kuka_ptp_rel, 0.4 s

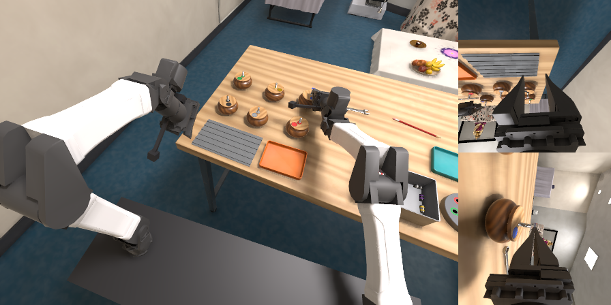R joints 15 68 52 -19 100 92, 783 -94 934, 98 8 -20, 20 1 98, 1. L joints 2 -6 112 46 91 2, 379 291 975, 47 0 -88, 0 100 0, 40. Camera 22 22 1495, 54 18 -83, 31 -95 0

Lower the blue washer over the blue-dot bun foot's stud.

R: PTP_REL {A1 0.00, A2 0.95, A3 -0.06, A4 -0.06, A5 -0.21, A6 0.01}
R: GRIP(0.0)
